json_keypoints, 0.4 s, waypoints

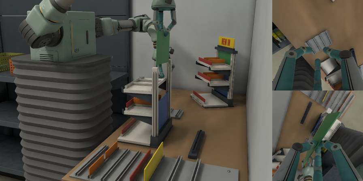R 480 7 1198, 3 -7 -100, -100 0 -3, 0, tips 0 -9 146, 6 4 145, -5 4 146. L 404 319 959, 19 0 -98, 98 3 19, 36, tips 0 26 147, 23 -13 146, -23 -13 146. Base. Camera 784 -1091 1260, -34 90 -25, 93 36 0
{"right": {"points": [476.0, 16.0, 1317.3, 489.7, 7.1, 1198.0, 469.7, 7.0, 1197.3], "thumb": [0.0, -9.4, 145.9], "index": [5.8, 4.0, 145.2], "middle": [-4.6, 4.0, 146.0]}, "left": {"points": [381.4, 320.0, 1076.9, 431.8, 320.3, 964.4, 376.4, 318.6, 953.8], "thumb": [0.0, 25.9, 146.6], "index": [22.6, -13.1, 146.3], "middle": [-23.1, -13.2, 146.2]}, "base": [0.0, 0.0, 0.000]}

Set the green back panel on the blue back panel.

{"right": {"points": [476.9, -3.0, 1307.7, 501.6, -3.2, 1188.4, 458.7, -3.4, 1187.2], "thumb": [0.0, 12.5, 132.0], "index": [-19.5, -10.8, 123.9], "middle": [21.0, -12.6, 123.3]}, "left": {"points": [382.7, 319.2, 1077.9, 432.5, 319.4, 965.2, 376.9, 318.2, 954.8], "index": [22.4, -13.1, 146.4], "middle": [-23.2, -12.7, 146.1]}, "base": [-0.1, 0.0, 0.001]}
